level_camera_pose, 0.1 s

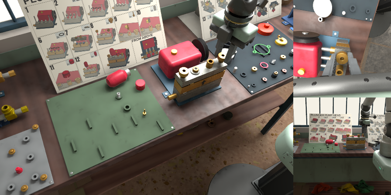R 233 490 521, 0 100 0, 65 0 -76, 25. Camera 621, 1 80 60, 100 -1 0
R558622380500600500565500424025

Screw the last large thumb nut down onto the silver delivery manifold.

R558623380500600500525500403015
